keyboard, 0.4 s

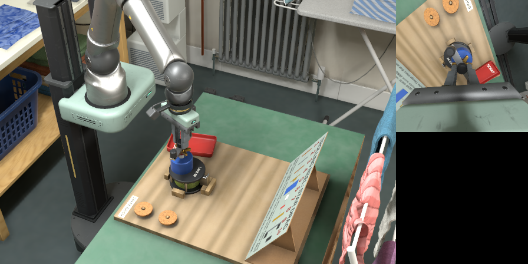R -57 1015 1141, 0 100 0, -67 0 74, 24. Camera 1190, -1 65 76, 100 1 0

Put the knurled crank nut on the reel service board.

> q47 x24
